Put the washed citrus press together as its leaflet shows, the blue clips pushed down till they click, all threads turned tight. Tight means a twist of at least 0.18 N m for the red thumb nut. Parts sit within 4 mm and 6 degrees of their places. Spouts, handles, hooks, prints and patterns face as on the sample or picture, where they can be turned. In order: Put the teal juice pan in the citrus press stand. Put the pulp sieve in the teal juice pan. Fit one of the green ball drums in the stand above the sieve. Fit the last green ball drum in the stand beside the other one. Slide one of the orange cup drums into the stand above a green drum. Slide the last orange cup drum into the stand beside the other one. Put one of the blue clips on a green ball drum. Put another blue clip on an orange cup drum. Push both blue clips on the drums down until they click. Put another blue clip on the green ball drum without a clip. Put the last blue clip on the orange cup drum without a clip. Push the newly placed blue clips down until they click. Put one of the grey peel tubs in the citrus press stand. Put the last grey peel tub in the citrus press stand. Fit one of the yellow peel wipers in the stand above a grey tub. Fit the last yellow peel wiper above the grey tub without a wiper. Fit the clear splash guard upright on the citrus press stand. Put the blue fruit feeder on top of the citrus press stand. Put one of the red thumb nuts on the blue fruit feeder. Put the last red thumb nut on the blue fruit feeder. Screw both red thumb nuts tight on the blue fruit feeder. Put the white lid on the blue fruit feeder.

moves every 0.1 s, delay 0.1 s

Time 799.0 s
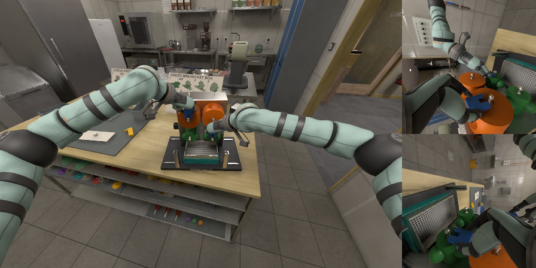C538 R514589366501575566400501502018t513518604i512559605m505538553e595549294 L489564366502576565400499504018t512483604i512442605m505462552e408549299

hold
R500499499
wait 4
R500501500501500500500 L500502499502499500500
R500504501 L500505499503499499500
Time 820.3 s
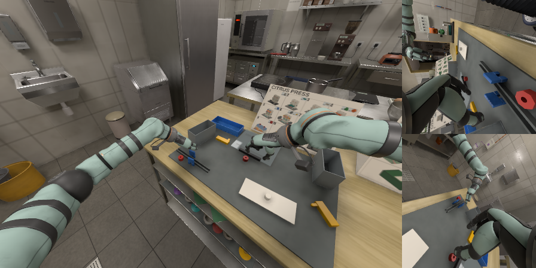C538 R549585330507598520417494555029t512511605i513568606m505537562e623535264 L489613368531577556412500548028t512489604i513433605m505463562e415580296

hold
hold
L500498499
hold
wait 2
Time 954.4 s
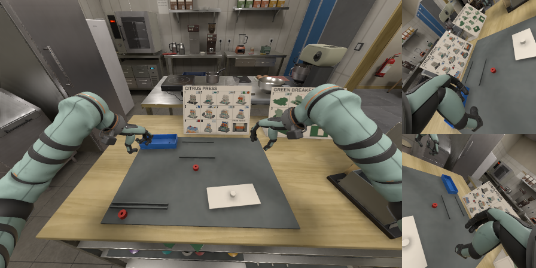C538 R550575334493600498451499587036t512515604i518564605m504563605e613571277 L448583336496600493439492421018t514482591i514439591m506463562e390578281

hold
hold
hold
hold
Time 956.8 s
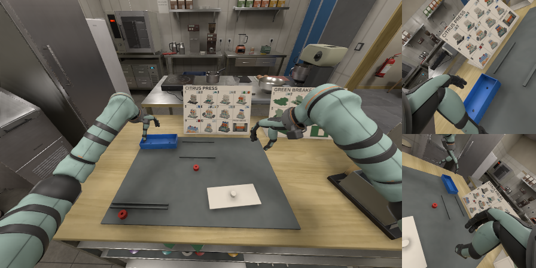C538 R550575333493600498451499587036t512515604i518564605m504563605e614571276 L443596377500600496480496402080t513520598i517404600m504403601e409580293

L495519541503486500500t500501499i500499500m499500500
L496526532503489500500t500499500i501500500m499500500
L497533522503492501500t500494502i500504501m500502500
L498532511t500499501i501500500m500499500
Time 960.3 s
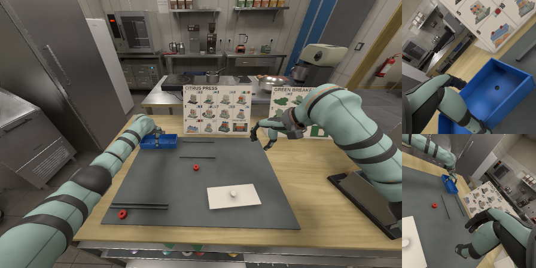C538 R550575333493600498451499587036t512515604i518564605m504563605e614571276 L441625396500600500502500400080t513510603i518411604m503415606e427580300

L500494498t501463502i499521503m500519499
L500486498t501461501i500524503m501520498
L500472498
L500458498
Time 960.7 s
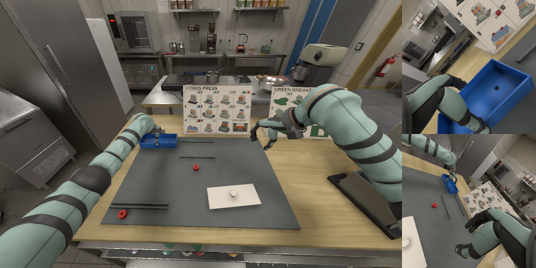C538 R550575333493600498451499587036t512515604i518564605m504563605e614571276 L441622396500600500502500400080t513508604i518414605m503415605e425578300

L500448498
L500444498
L501445496
L502446494
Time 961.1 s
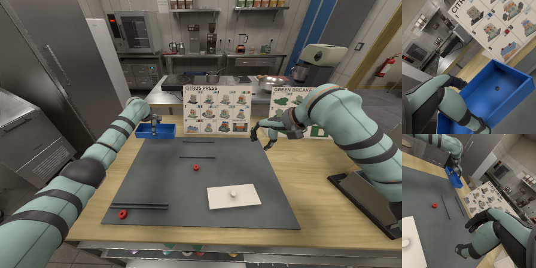C538 R550575333493600498451499587036t512515604i518564605m504563605e614571276 L441603396500600500502500400080t513509604i518414605m504415605e424573302

L503450485
L506457471500501500500
L508464461e483506493
L509467457500501499500
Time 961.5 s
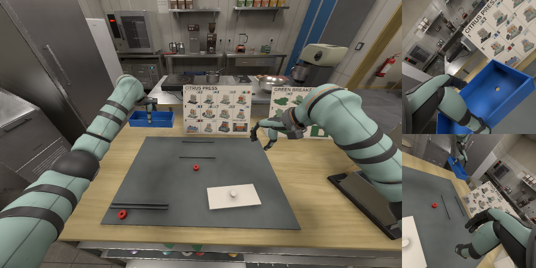C538 R550575333493600498451499587036t512515604i518564605m504563605e614571276 L443580387500600500501500400080t513509604i519414605m504415605e418569301

L509469455
L509471455499501500500
L510471455
L510470455499501500500i498522503m500519499
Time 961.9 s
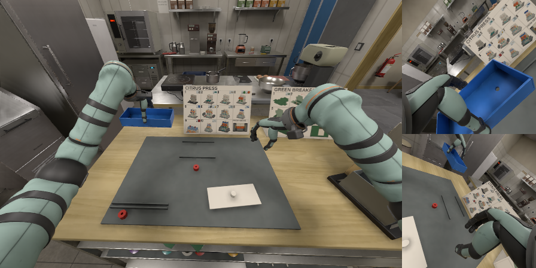C538 R550575333493600498451499587036t512515604i518564605m504563605e614571276 L446569371500600501500501400080t513509604i519414605m504415605e414571299

L510469455499502500500e475472494
L510470455e470460491
L510470454498501499500e474458490
L510470454498501499500
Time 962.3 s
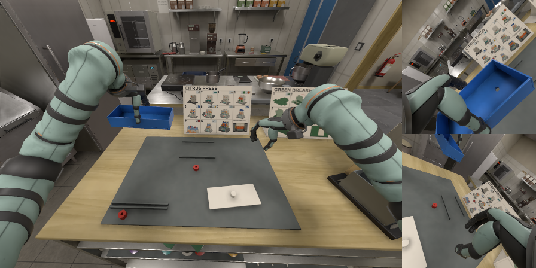C538 R550575333493600498451499587036t512515604i518564605m504563605e614571276 L451556352499600502499502400080t513509604i518414605m503415605e403560296

L510471455
L510470455499501499500
L509474460
L507480470499501499500
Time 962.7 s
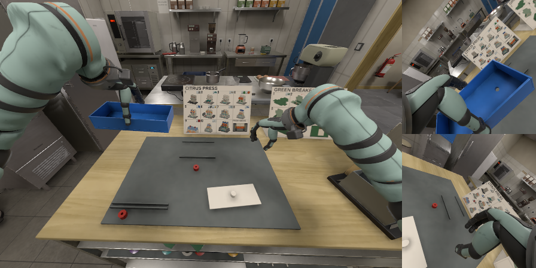C538 R550575333493600498451499587036t512515604i518564605m504563605e614571276 L455544332499600501497501400080t513509604i517414605m503415605e394540290

L504487481
L501494492
L500497498
L500498499499500500500
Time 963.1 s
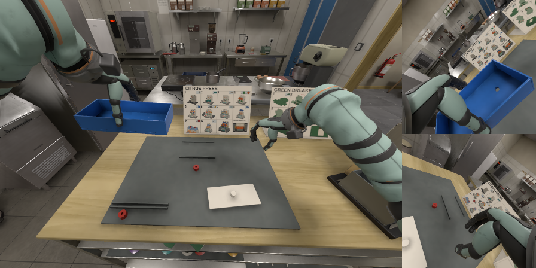C538 R550575334493600498451499587036t512515604i518564605m504563605e614571276 L457538324500600501496501400080t513509604i517414605m503415605e393532287

hold
hold
B499498500
B497493501
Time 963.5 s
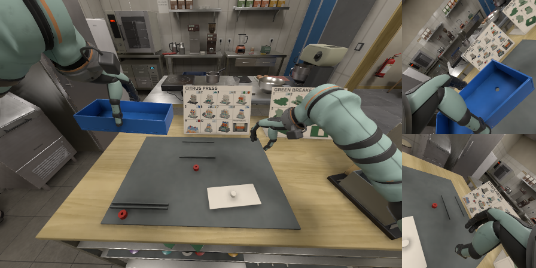C538 R550575333493600498451499587036t512515604i518564605m504563605e614571276 L457538324500600500496500400080t513509604i517414605m503415605e393532287

B493486502
B489478503
B486471504
B483464505
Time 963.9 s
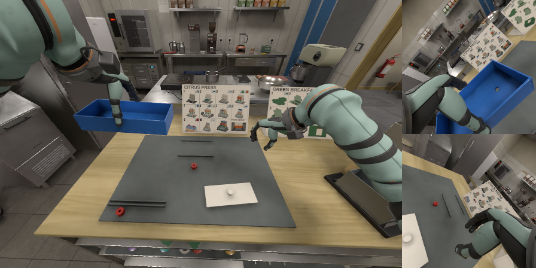C538 R551575333494600498451499587036t512515604i518564605m504563605e616571275 L457539323501600500496500400080t513509604i517414605m503415605e394531286

B479458506
B476453507
B475448508
Lt500461501i500522503m501520499 B473444508
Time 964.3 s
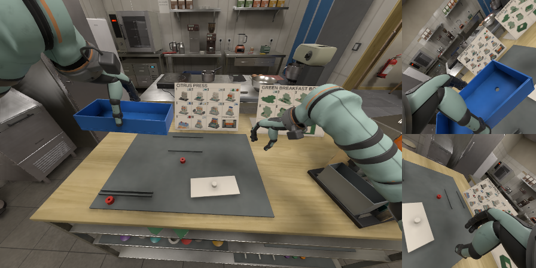C538 R551575333493600498451499587036t512515604i518564605m504563605e614571276 L457538324500600500496500400080t513509604i517414605m503415605e393531286

B471441508
B470439508
B470438509
B470437509
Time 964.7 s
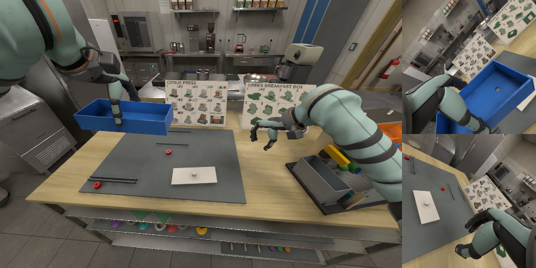C538 R550575333493600498451499587036t512515604i518564605m504563605e614571276 L457538324500600500496500400080t512509604i518414605m503415605e393532287

B470438509
B471440508
B472443508
B474447508
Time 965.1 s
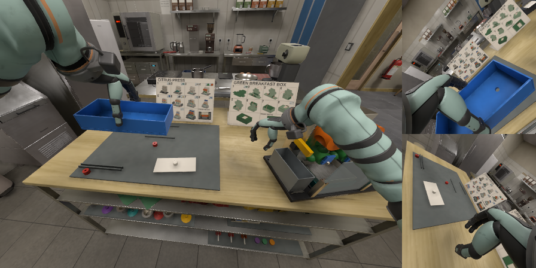C538 R550575334493600498451499587036t512515604i518564605m504563605e613571276 L457538324500600500496500400080t512509604i518414605m503415605e392532287

L498499499 B476451507
B478455506
B481461505
B484468505
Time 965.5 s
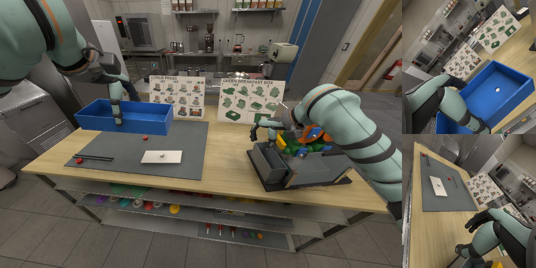C538 R550575334493600498451499587036t512515604i518564605m504563605e613571277 L457538324500600500496500400080t512509604i518414605m503415605e392532287

B488475504
B491482503
B495489501
hold
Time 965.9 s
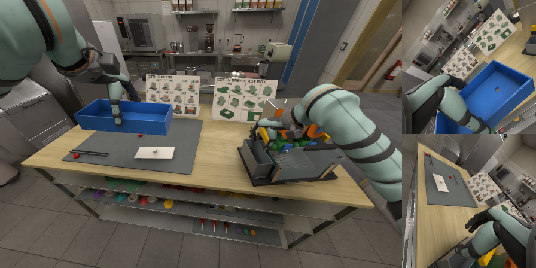C538 R550575334493600498451498587036t512515604i518564605m504563605e612571277 L456538324500600500496500400080t512509604i518414605m503415605e391532287

B497495501
B492489502
Li498521503 B488482503
B484475504
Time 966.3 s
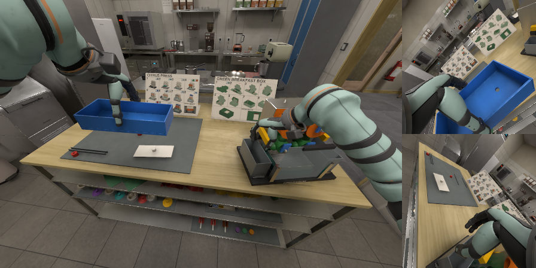C538 R551575333494600497451499587036t512515604i518564605m504563605e615571275 L457539324501600499496500400080t512509604i518414605m503415605e394531285

B479468505
B475462506
B472457507
B470452508
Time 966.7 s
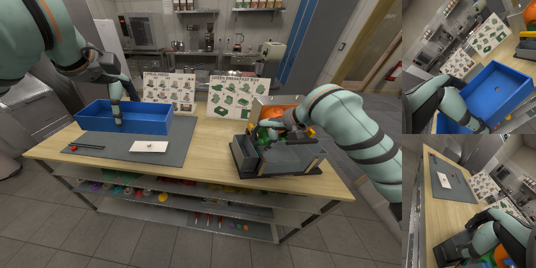C538 R551575333493600498451499587036t512515604i518564605m504563605e614571276 L457538323500600500496500400080t512509604i517414605m503415605e393531286

B467448509
B465446509
B463443509
B463442509
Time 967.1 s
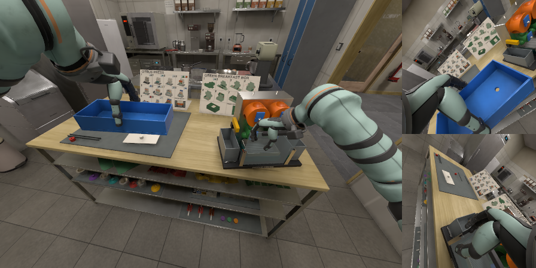C538 R550575333493600498451499587036t512515604i518564605m504563605e617571274 L457538324500600500496500400080t512509604i517414605m503415605e396531284

B463442509
B463443509
B464444509
B465446509
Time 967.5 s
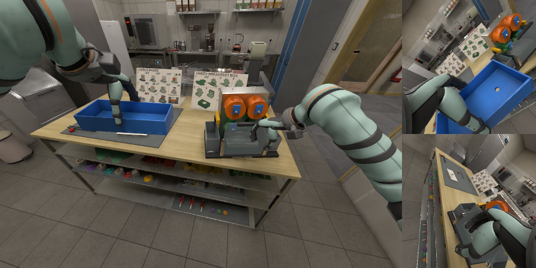C538 R550575334493600498451499587036t512515604i518564605m504563605e613571276 L457538324500600500496500400080t512509604i517414605m503415605e392532287

B467449508
B470453507
B473458507
B477464506
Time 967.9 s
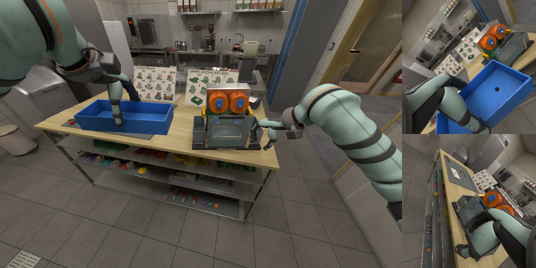C538 R550575334493600498451498587036t512515604i518564605m504563605e613571277 L457538324500600500496500400080t512509604i517414605m503415605e392532287

B481470505
B485476504
B489483503
B493490502
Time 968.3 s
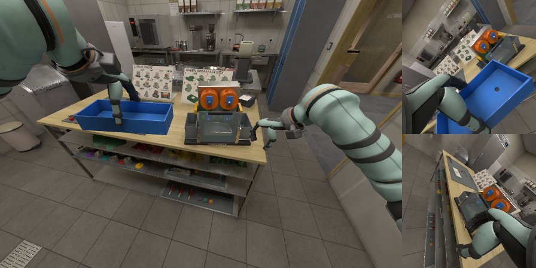C538 R550575334493600498451499587036t512515604i518564605m504563605e612571277 L456538324500600500496500400080t512509604i517414605m503415605e392532287

B499496500
B507498500
B517497500
B528494500
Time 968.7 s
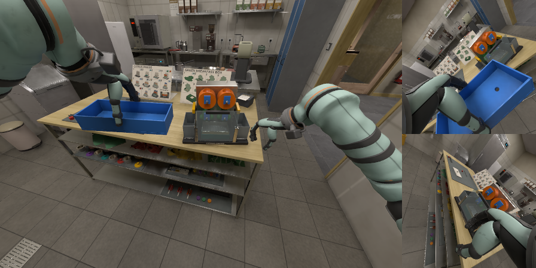C538 R550574334493600498451498587036t512515604i518564605m504563605e613572278 L457538324500600500496500400080t512509604i517414605m503415605e393532288

B538492500
B546490500
B552489500
B556488500
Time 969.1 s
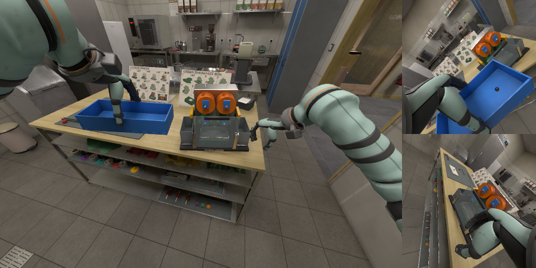C538 R550575334493600498451499587036t512515604i518564605m504563605e614572277 L457539325500600500496500400080t512509604i517414605m503415605e393532288

B560487501
B561486501
B559487500
B556488500
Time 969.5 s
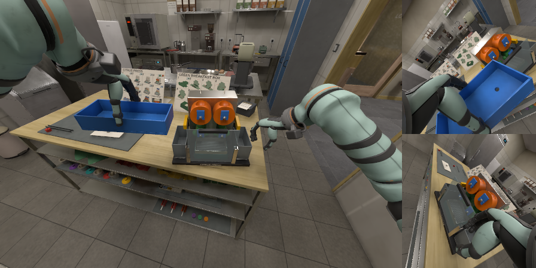C538 R550575334493600498451499587036t512515604i518564605m504563605e614571277 L457539324500600500496500400080t512509604i517414605m503415605e393532287

B551489500
Lt501462502i499520503m501521500 B544490500
B536492500
B527494500
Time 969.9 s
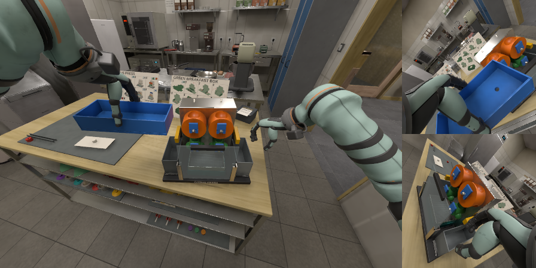C538 R550575333493600498451499587036t512515604i518564605m504563605e613571275 L457539323500600500496500400080t512509604i517414605m503415605e392531285

B516496500
hold
hold
hold
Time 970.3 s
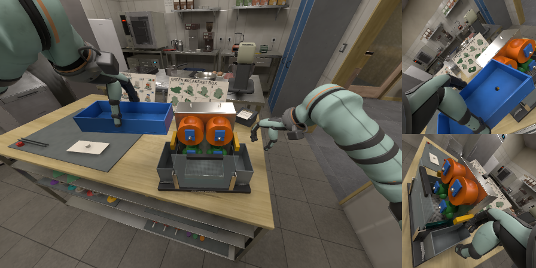C538 R550575332493600497451499587036t512515604i518564605m504563605e614571274 L457539323500600500496500400080t512509604i517414605m503415606e392531284

hold
hold
hold
hold
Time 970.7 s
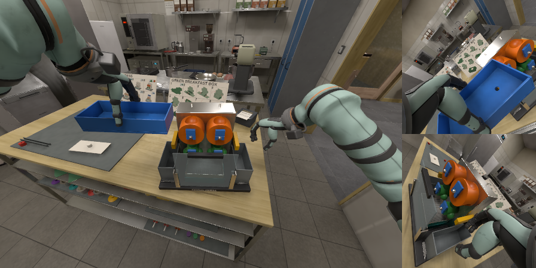C538 R550575334493600498451499587036t512515604i518564605m504563605e614571276 L457539324500600500496500400080t512509604i517414605m503415606e393532287

hold
L501497497
L510498503
L520498510500500499500
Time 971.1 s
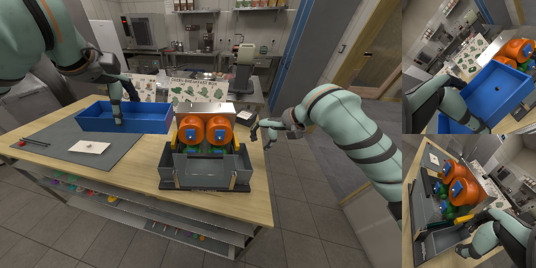C538 R550575333493600498451499587036t512515604i518564605m504563605e614571276 L457538324500600500496500400080t512509604i517414605m503415606e393531287

L532498516
L542498520500500498500e539502527
L546497521e543505527
L546497521501500498500e546506524
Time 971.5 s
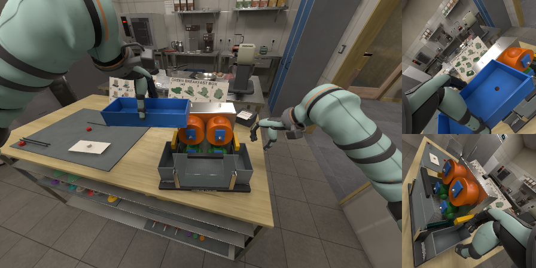C538 R550575334493600498451499587036t512515604i518564605m504563605e614571276 L470538331502600499496499400080t512509604i517414605m503415606e405531295

L546497521
L545498521501501498500
L544498522501501497500
L541499525e548514510
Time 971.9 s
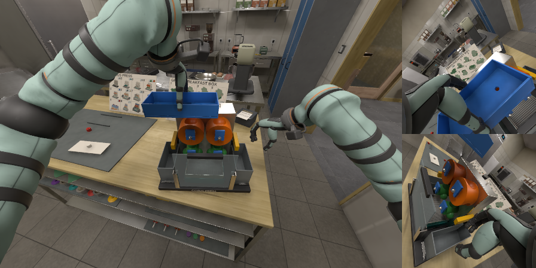C538 R550575333493600498451499587036t512515604i518564605m504563605e613571276 L491538341503600499496499400080t512509604i517414605m503415606e425532304

L530503530501500498500e542518507
L518507534e533519504
L508509537
R498498499 L501510537
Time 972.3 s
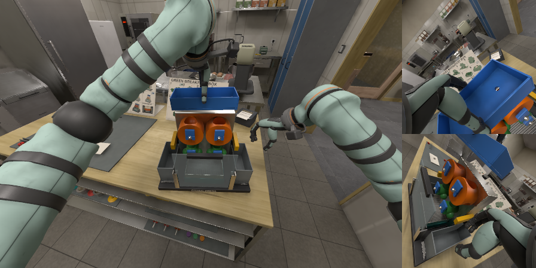C538 R550575333493600498451499587036t512515604i518564605m504563605e613571276 L504540354506600499496499400080t512509604i517414605m503415606e443537307

L498509531
L498507523
L498502512
hold
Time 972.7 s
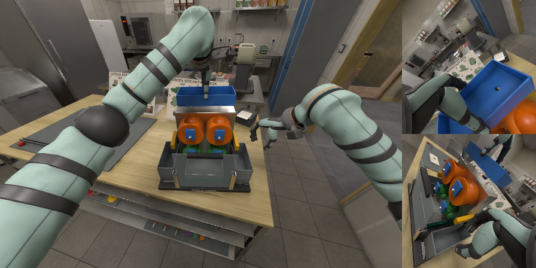C538 R550575333493600498451499587036t512515604i518564605m504563605e613571276 L506544368506600499496499400080t512509604i517414605m503415606e451538306

hold
L498498498
L498498498501500500500
Lt500462502i500519503
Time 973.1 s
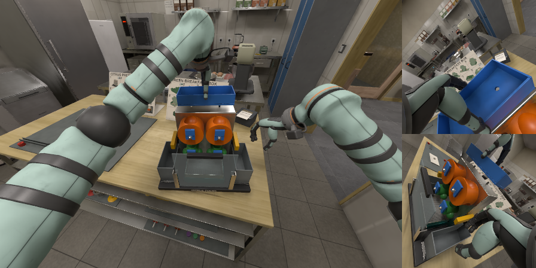C538 R550575333493600498451499587036t512515604i518564605m504563605e613571276 L506544369506600500496500400080t512509604i517414605m503415606e451539307

L499498499
hold
hold
hold
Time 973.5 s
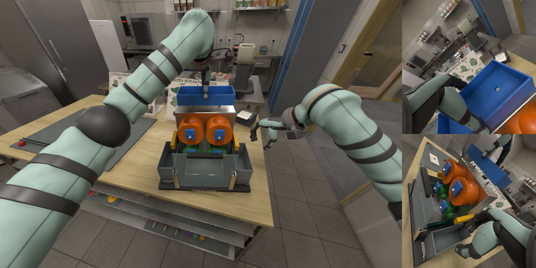C538 R550575333493600498451499587036t512515604i518564605m504563605e613571276 L506545370506600500496501400080t512509604i518414605m503415606e451539306

hold
hold
L498498498
hold
L498498498
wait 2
L498502499
L499505499501499501500
L499507499501499502500
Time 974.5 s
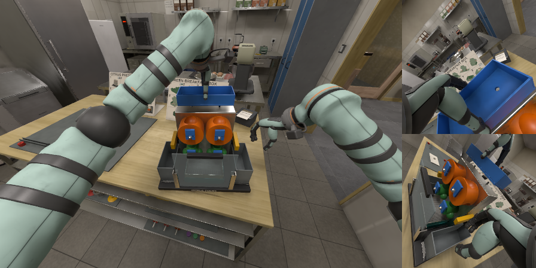C538 R550575333493600498451499587036t512515604i518564605m504563605e613571276 L505545370506600500496501400080t512509604i518414605m503415606e450539307

L499507499
L499506499
L498506498
L498506498
